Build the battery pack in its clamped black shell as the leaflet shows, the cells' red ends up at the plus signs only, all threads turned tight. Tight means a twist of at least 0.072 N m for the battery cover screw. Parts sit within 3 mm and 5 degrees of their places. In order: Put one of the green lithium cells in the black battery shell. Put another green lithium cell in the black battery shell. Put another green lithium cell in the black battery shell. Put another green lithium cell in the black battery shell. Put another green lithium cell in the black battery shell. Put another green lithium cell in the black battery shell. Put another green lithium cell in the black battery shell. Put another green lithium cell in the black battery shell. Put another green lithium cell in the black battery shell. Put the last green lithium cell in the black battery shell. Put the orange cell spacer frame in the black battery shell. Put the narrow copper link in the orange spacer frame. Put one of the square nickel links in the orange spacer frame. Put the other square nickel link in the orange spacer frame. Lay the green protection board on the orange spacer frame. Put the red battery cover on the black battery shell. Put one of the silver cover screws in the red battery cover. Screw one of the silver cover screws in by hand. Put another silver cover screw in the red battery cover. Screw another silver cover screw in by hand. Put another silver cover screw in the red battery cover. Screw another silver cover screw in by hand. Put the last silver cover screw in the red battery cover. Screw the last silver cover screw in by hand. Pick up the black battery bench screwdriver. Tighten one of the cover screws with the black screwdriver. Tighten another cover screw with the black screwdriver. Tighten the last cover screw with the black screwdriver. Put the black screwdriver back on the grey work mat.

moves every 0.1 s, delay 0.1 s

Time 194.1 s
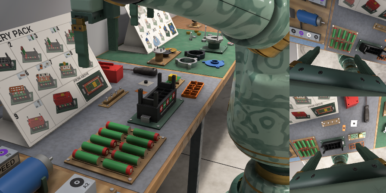C525 R497554496500600500539500592110e548495548 L474556414500600500539500592110e492505345

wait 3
Re500498500 Le500497500
R500501500e500496500 L500501500e500495500
Re500494499 Le500493500
R501501500e500494499 Le500493500
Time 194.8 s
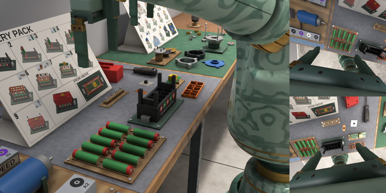C525 R497554496500600500539500592110e548494548 L474556414500600500539500592110e492504345

Re500493499 Le500491500
Re500492499 Le500490500
Re500491499 Le501489500
R501501500e500491499 Le501489500
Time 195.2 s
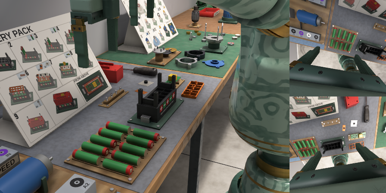C525 R497554496501600500539500592110e548490547 L474556414501600500539500592110e493499345

Re500491498 Le500488501
Re500491498 Le500488501
Re500492498 Le500489501
Re500492499 Le500490501
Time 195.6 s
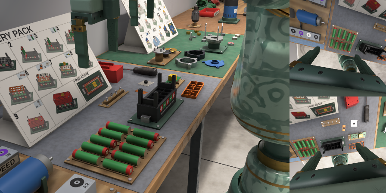C525 R497554496501600500539500592110e548487546 L474556414501600500539500592110e493494345

Re500491498 Le500489501
Re500491498 Le500489501
Re500492498 Le500489501
Re500492499 Le500489501
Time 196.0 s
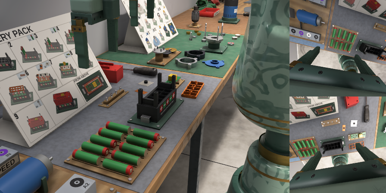C525 R497554496501600500539500592110e548483545 L474556414501600500539500592110e493489346

Re500492498 Le499489502
R501499501e499490498 Le500487502
Re499491498 Le500488503
Re499493498 L500499500e500490502
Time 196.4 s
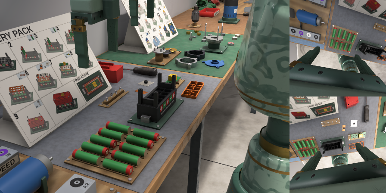C525 R497554496501600500539500592110e547480545 L474556414501600500539500592110e493485346

Re499495498 Le500493501
hold
Re500497499 Le500496500
R501498500 L501498500
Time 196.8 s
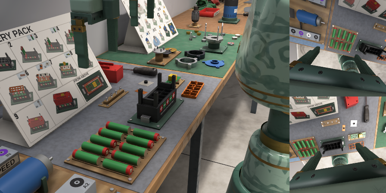C525 R497554496501600500539500592110e547478544 L474556414501600500539500592110e492482347

hold
hold
L500499500
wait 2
B500498498
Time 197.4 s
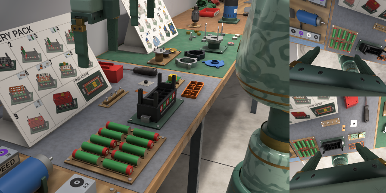C525 R497554496500600500539500592110e547477544 L474556414500600500539500592110e492481347

B498489491
B496477481
B494466471
B492458465
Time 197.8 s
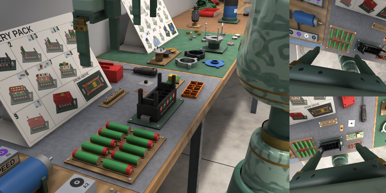C525 R502554504501600500542499591110e557477553 L477556423501600501542499591110e493481359

B491455463
B492458464
B493464469
B495474478
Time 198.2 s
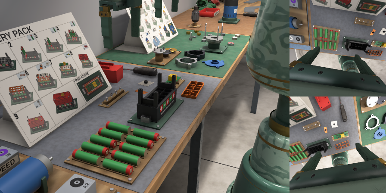C525 R519554527500600500550500586110e575477567 L486556449500600500551500586110e495481379

B498486489
hold
hold
hold
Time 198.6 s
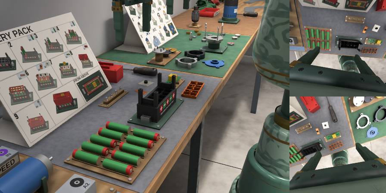C525 R527554536500600500554500584110e584477574 L490556459500600500554500584110e496481390

hold
hold
hold
hold
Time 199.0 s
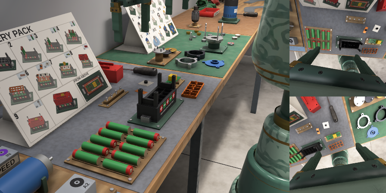C525 R527554536500600500554500584110e584477574 L490556459500600500554500584110e496481390

hold
hold
hold
R505503508500505500500 L500503496502506499460
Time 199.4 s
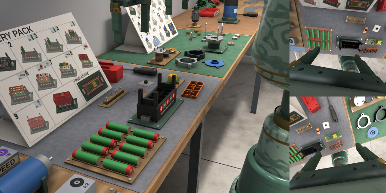C525 R527554536500600500554500584110e584477574 L490556459500600500554500584110e496481390

R510507518500511500500 L499508491504514498460
R518514533500519500500 L498515485507524496460
R524520547500527500500 L497519481509533495460
R529523555500532500500 L496521478511537494464
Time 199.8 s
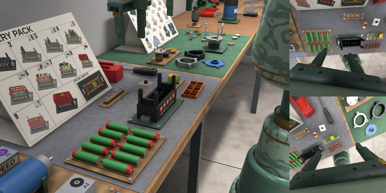C525 R530557543500600500566500575110e589479579 L490559455504600505569493572066e498485384

R530524556500533500500 L496522478512539494500
R527521549501529500500 L496523477512539494500
R522517541501524500500 L496523477511539494500
R515512529501517500500 L496522477511540494500
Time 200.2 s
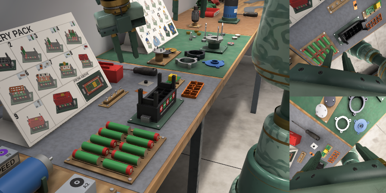C525 R543567567500600500594500534110e608486590 L488570445521596516596476516030e504494373

R509507518500510500500 L496522477512540494500
R504503508500505500500 L496523477512539494500
L496523477512539494500e495510510
L496523477511539495500
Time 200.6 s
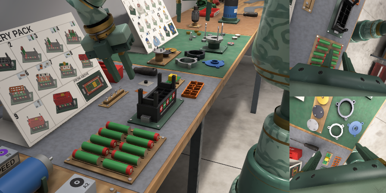C525 R546570574500600499598500521110e611487591 L486578436537591515589470465030e504498374

L496522478511539495500
L496523478511540494500
L496523479512540494500
L497524479512539494500
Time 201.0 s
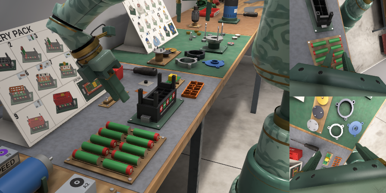C525 R546570574500600500598500521110e611487591 L484589426553585503545474415030e500507383

L497524479511539495500
L496524479511539495500e497517521
L496524480511538495500
L497522483510533495500
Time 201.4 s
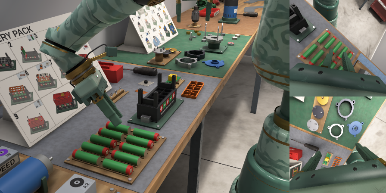C525 R546570574500600500598500521110e611487591 L483598418557581488497487401030e499513390

L498519486508527496500
L499516491505517498500
L499514496502508500500
L500508499
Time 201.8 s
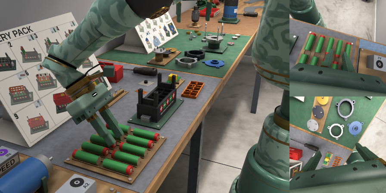C525 R546570574500600500598500521110e611487591 L482608412555580475458500409030e500520396

hold
hold
hold
hold
L500507499
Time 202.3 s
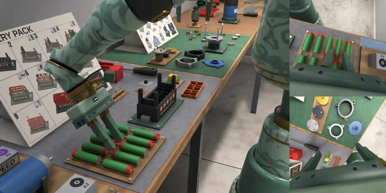C525 R546570574500600500598500521110e611487591 L481609412554580474457500410030e500521396

L500513499
L500516499
L500513499
L501509500
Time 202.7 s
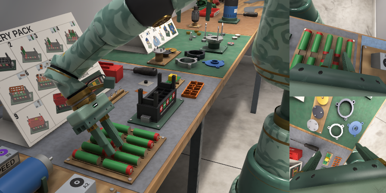C525 R546570574500600500598500521110e611487591 L481614411554580474457500410030e501525400

hold
L500501500
L500500499
hold
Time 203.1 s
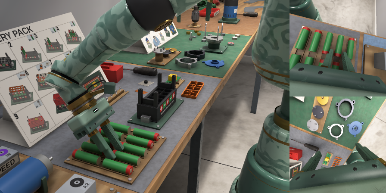C525 R546570574500600500598500521110e611487591 L481616411554580474457500410030e501526401

L500499500500500500483
L500499500
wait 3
L501500500500500500490
hold
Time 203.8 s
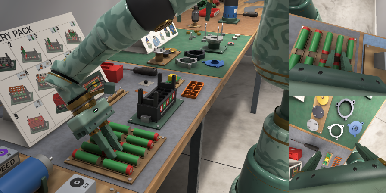C525 R546570574500600500598500521110e611487591 L481616411554580474457500410020e501526401

hold
L500489500
L500476499501499502500
L499459499502494508500e497462457
L500446499503488513500
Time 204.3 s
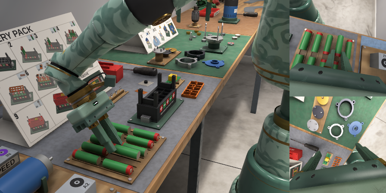C525 R546570574500600500598500521110e611487591 L481607411550583477460499408020e500517391

L502436499503484517500
L502432499504483520500
L501430499504482521500
L501430500504481521500
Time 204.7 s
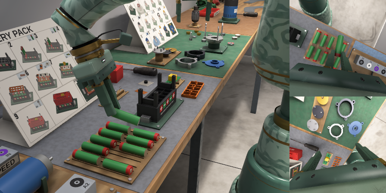C525 R546570574500600500598500521110e611487591 L481580411528596491484496401020e510499366

L503436506503481521500
L505444515502481522500
L510459532500481523500
L515475547498481523500
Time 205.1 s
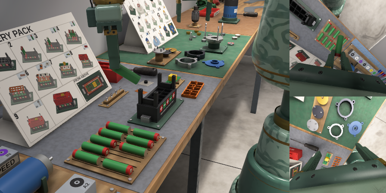C525 R546570574500600500598500521110e611487591 L484557418497600497512498401020e519492356

L519489558496481522500
L521496563495481521500e449504563
L523500566493481521500e443499588
L523500565492482520500
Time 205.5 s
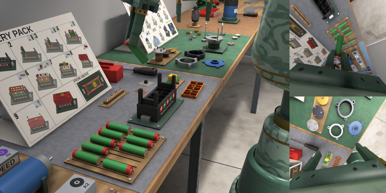C525 R546570574500600500598500521110e611488591 L492554443468594485538498408020e500494381

L521506560491482520500
L518516551489481520500
L513532535488481519500
L508547520488482517500
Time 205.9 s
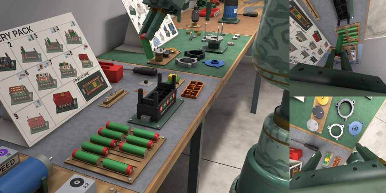C525 R546570574500600500598500521110e611487591 L499561464451577459562498422020e493489430

L504551508489485514500
L503546502491488511500e519536543
L503535500495492507500e514532523
L502523500
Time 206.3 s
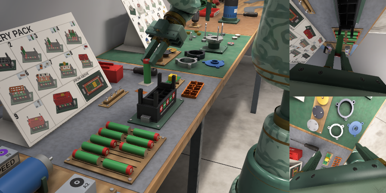C525 R546570574500600500598500521110e611487591 L500580466448560440576500435020e500502450

L501511500500499500500
L501504499
hold
hold
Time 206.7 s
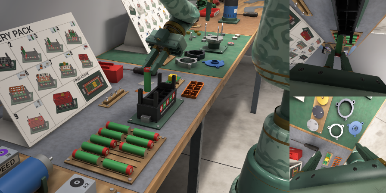C525 R546570574500600500598500521110e611487591 L500583466449560439576500435020e501505450

hold
L500506499500500501500
L500513499
L501516499
L500516500
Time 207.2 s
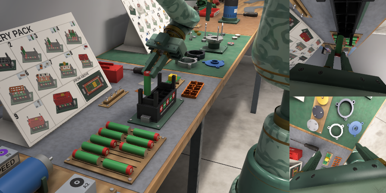C525 R546570574500600500598500521110e611487591 L500587466448560439576500435020e502507450

L500516500
L500517500
L501519499
L501522499
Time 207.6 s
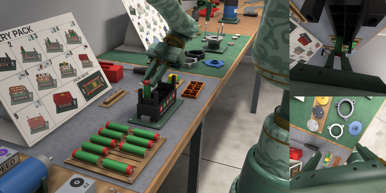C525 R546570574500600500598500521110e611487591 L500594466448560439576500435020e503513450

L501521500
L501517500
L501509500500500500500
L501503500
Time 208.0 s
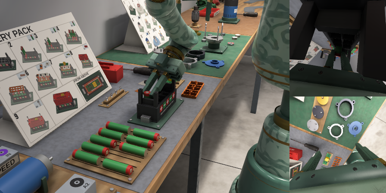C525 R546570574500600500598500521110e611487591 L500602466448560439576500435020e506520450

hold
L500500500
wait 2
L501499500500500500510
L501499500500500500505
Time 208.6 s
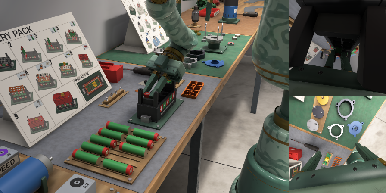C525 R546570574500600500598500521110e611487591 L500603466448560439576500435021e507521450

L500498500
L500489499e495494497
L500477499501499500500
L500463499506493497500
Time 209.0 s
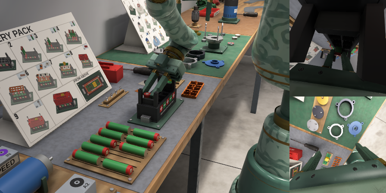C525 R546570574500600500598500521110e611488591 L500600466448560439576500435025e505518450

L500453499512485494500
L500447499519478490500
L501448497523473488504
L502457487526470489500e481470430
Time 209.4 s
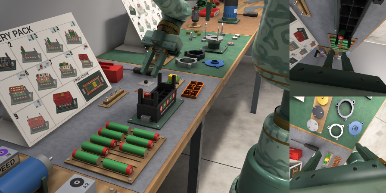C525 R546570574500600500598500521110e611487591 L500583466465573442587503451025e497504441

L503468476527469491500
L504482462528470494500
L506494451528470498500
L507500446528470501500
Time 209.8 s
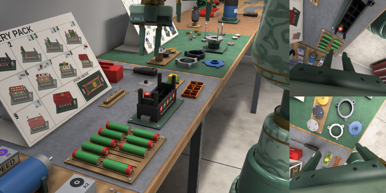C525 R546570574500600500598500521110e611487591 L501569454497596472600502498029e494495395

L507503448528470504500
L506512457527470509500
L504523468524471513500
L501531482520474515500
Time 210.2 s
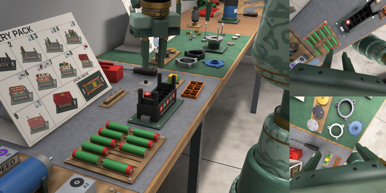C525 R546570574500600500598500521110e611487591 L504571436495600506593503537029e511496364

L499537493517477515500
L499540499516478515500
L500541500516479515500
L501541501516479516500
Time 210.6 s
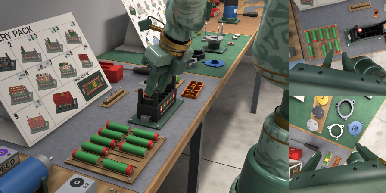C525 R546570574500600500598500521110e611487591 L504586431468591525573507568029e520498356

L501540501516479515500
L501538502515480514500
L501531502511486511500
L501522501506493506500
